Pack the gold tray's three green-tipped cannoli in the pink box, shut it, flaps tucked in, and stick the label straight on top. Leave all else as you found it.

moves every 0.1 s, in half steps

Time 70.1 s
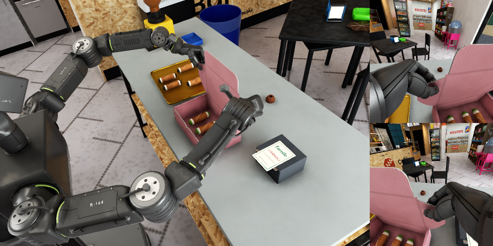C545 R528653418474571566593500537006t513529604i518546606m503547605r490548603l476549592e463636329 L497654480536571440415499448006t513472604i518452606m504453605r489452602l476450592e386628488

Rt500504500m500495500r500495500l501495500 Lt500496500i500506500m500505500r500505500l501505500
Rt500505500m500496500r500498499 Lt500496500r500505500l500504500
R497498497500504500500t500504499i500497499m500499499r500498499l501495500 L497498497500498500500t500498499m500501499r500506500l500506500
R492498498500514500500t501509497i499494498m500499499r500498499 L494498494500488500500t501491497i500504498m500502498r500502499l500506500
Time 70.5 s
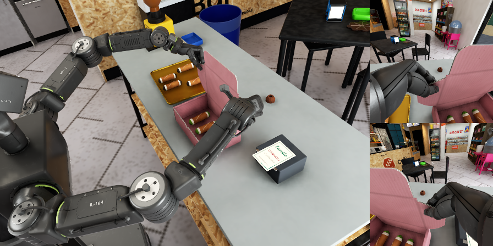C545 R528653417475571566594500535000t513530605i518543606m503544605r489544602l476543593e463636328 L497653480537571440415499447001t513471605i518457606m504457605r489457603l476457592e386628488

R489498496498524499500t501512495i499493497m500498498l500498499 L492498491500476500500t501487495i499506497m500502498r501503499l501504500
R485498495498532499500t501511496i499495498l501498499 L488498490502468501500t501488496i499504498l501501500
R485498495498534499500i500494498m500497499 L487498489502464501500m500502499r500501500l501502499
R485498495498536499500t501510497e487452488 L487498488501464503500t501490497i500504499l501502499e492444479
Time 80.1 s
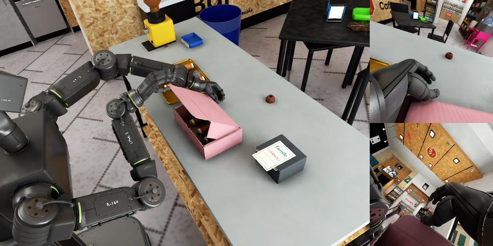C545 R467642444582539542535408518034t513516604i517563606m503563605r489563602l477564592e444687360 L512690469552562441439479423020t512477604i517445605m503444605r489444602l477442591e401639479

R503540497t500504500i500494500m500496500r500495500l500495500e507510479
R520538504t499502500i500494499m500496500r500495500l500495500e510502482
R530536512t499500501i500494500m500496500r500496500l500495500
R536534513t499495502i500495500m500496500r500496500l500495500 Lt498505500
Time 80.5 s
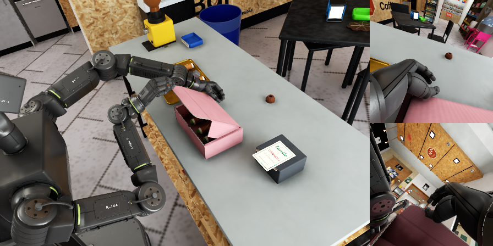C545 R467648444582539543534408517009t514535600i517556605m503558605r489557602l477558592e445688357 L512689469553562441439479423014t515472604i517445605m503444605r489444602l477442591e402640479

R530528512t499491505i500496500m500496500r500496500l500495500
Ri500495500m500496500r500496500l500495500 Lt496510501
Rt498483509i500495500m500496500r500496500l500495500 Lt494513501
Rt498482509i500499499m500498500r500501500l500495500 Lt493515502
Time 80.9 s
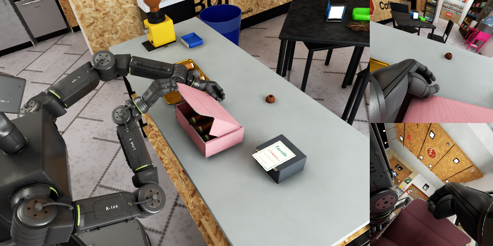C545 R469649445582538543534408517000t515547595i518554606m503555605r489554602l476551592e445689357 L512689469552562441439479424012t516469603i517445605m503444605r489444602l477442591e402640479

Rt498483509i500499499m500501500l500495500 Lt492516502
Rm500501500l500495500 Lt492518502
Rl501495500 Lt491518501
Rt498483510 Lt491518500
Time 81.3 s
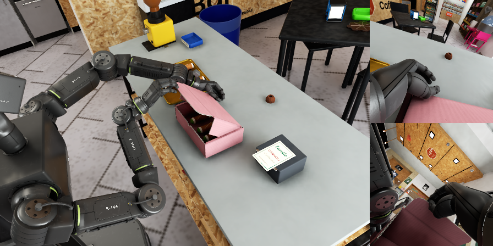C545 R469650445582538543534407517000t515549595i518556606m503556606r489557602l476546592e445689357 L512689469552562441439479424015t516472604i517445605m503444605r489444602l477442591e402640479

Lt490518500
Ri500497499r500499500 Lt490517500
Rt498483510 Lt491517500
Ri500496499 Lt491517500
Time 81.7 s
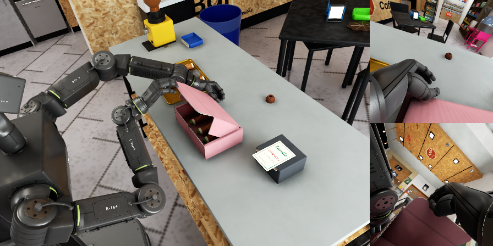C545 R469649445582537543533407517000t515552595i518558606m503558606r489559603l477543592e445689357 L512689469552562441439479424018t514476604i517445605m503444605r489444602l477442591e402640479

Rt498483509i500496499 Lt491517500
Rt498483509i500496499r501498499
R515518505498502499500 Lt491516500
R513520504502502492500i500496499e487522496
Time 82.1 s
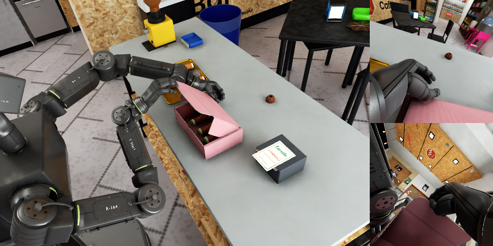C545 R469649445582537543533407517000t515554595i518560606m503559607r489560603l477543592e445689356 L512689469552562441439479424020t513477605i517445605m503444605r489444602l477442591e402640479

R511522504506502487500m501497499r500499500e482532492
R511524504507502483500i500497500e485528489 Lt491515499
R511522504508502482500
R511522504509500480500t498480510i499496499l499502500 Lt491514499
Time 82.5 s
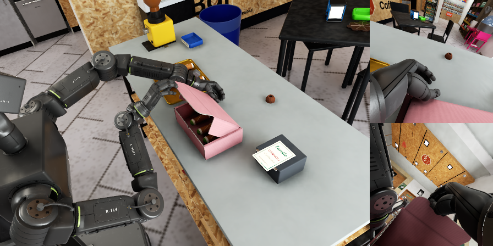C545 R469650445586525544522403511000t515555594i518561606m504560607r489561603l477543592e442693355 L512689469552562441439478424021t513478604i517445605m503444605r489444602l477442591e402640479

R511518504510500480500t498483508i499492498m500495498r500497499l500510500
R513516504510500480500t499489506i499489497m500493497
R515514505510502480500t499494504i500486496m500491497r500496499
R515514505509502480500 Lt491513500
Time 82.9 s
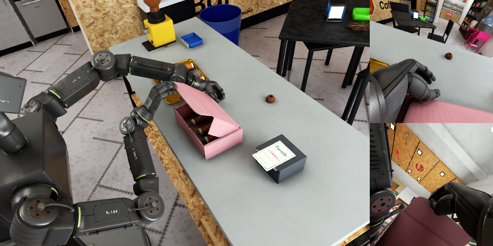C545 R469651445588511546510401505000t515555594i518559606m503559606r489561602l477552592e443695353 L512689469552562441439478424021t513478604i517445605m503444605r489444602l477442591e402640479

R515512505509502480500t499493505
R515510505509500480500
R517510505510500480500 Lt491512499
R517510505510500480500 Lt491511499
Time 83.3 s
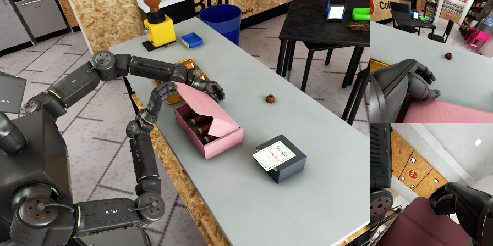C545 R470651445589494546494400497000t515556593i518559605m503559606r489561602l477553592e443694352 L512688469552562441439478424022t512479605i517445605m503444605r489444602l477442591e402640479

R519514506510502482500
R522524509507502485500
R526538510e489508509
R530552512497500503500e481520507 Lt492512500
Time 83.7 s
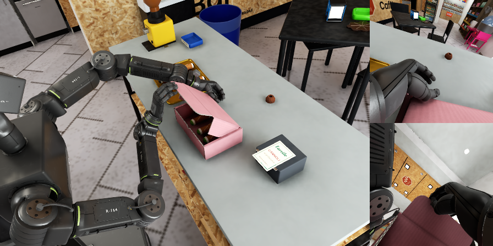C545 R471652446587481545483402491000t515560590i519561606m503559606r489563603l477553592e443693353 L512688469552562441439479423020t512477604i517445605m503444605r489444602l477442591e402640479

R530554512495500509500
R526542510495502509500t498486510r501496499
Rt499489508r501496499
Rt499493505 Lt494506499
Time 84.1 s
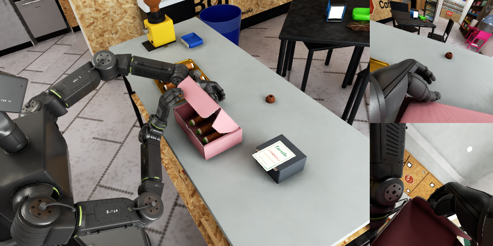C545 R475660448588485545487401494000t515554595i518557605m503555605r490559602l477553592e441696353 L513689469552562441439478424027t510484605i517445605m503444605r489444602l477442591e402640479

Ri499490497 Lt495503499
Rr500499500 Lt496502499
R499502497t499496503r500499500 Lt497500500
R490506493 Lt498499500
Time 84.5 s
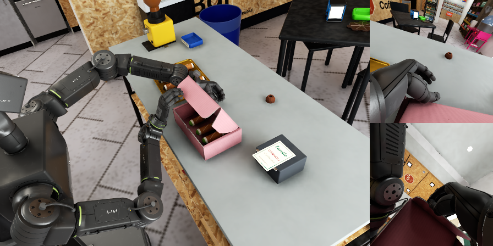C545 R474660447588486545487401494000t515553595i518556605m504555605r490557602l477553592e441696353 L512689469552562441439478424027t509484605i517445605m503444605r489444602l477442591e402639479

R481510488r500499500 Lt499498500
R476510484i499490497 Lt500497500
R474506483r500499500l500499500 Lt501497500
R474498483 Lt501497500
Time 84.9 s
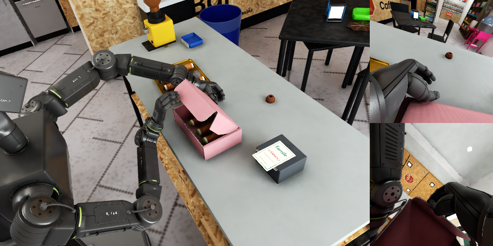C545 R470661445588486545487401494000t515552596i518556605m504554604r490556602l477553592e440699351 L512689469552562441439479423023t509481605i517445605m503444605r489444602l477442591e401639479

R479492487r500499500 Lt503497500
Lt503497500
hold
Rt500498502r500499500
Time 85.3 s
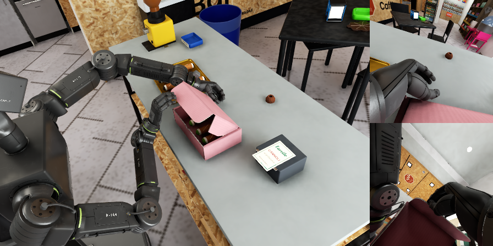C545 R468660444588486545488401494000t515552596i518556605m504553604r490555602l477552592e439700350 L512689469553562441439479423020t512477605i517445605m503444605r489444602l477442591e401639479

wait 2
Ri500490497m500498499r500499500
hold
R501502498
Rr500499500
hold
